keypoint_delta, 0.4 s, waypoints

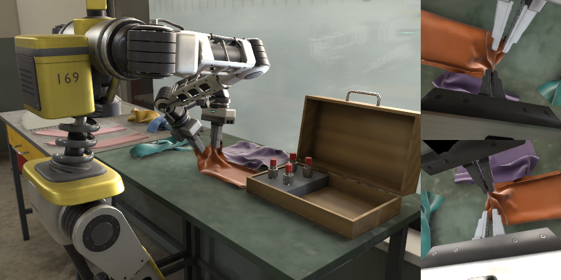R -41 379 1211, 41 82 40, 68 1 -73, 9. L 11 380 1252, -11 98 -15, -68 4 73, 4. Base. Camera 1207, 0 28 96, 100 1 0

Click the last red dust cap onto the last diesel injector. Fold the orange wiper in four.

R558468428501499499495500506 L560468428492499507498500501 B500500500
